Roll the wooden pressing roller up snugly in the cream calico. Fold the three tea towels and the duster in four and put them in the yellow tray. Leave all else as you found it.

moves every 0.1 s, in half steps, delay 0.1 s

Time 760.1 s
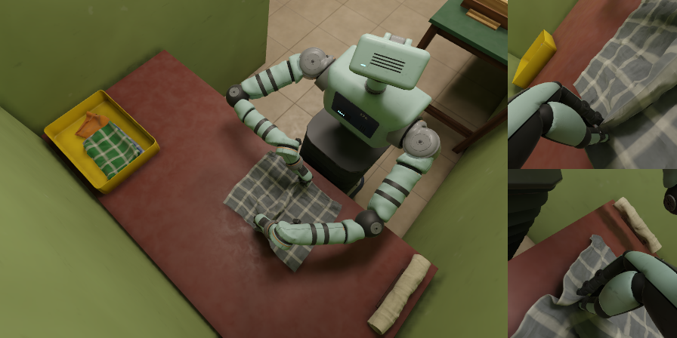C566 R554781361500600501574500433000t511532605i521538604m502541606e489734431 L513781315500600500574500433000t513471606i520459605m502460606e600741308

Ri495492496
R502494500t504519493 L502494502
R502486500i500489495 L502486502
R502478502 L502474500
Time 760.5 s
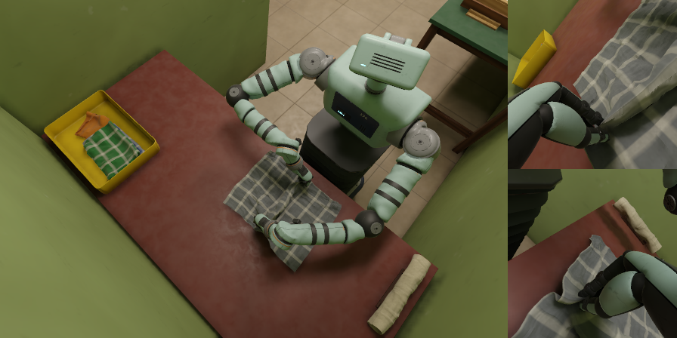C566 R555780361500600501574500433000t510531605i519539604m502541606e489734430 L513781315500600500574500433000t513471606i520459605m502460606e600740308

R502464502500502498500 L500462500
R502452500 L500452502500502500500
R502446500 L500444502
R500442502 L500440502
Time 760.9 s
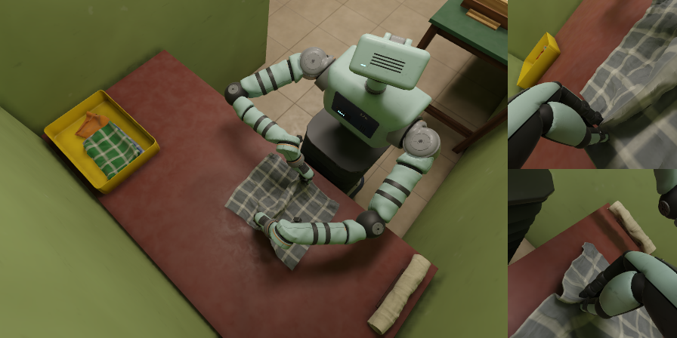C566 R555772361501600500573500432000t508531605i516539604m502542606e488727429 L513772315500600500573500432000t513471606i520459605m502460606e600735306

R498438502 L498438502500500502500
R494438503 L495438505
R493440507 L491440508502500502500
R490440510 L490440510505500503500
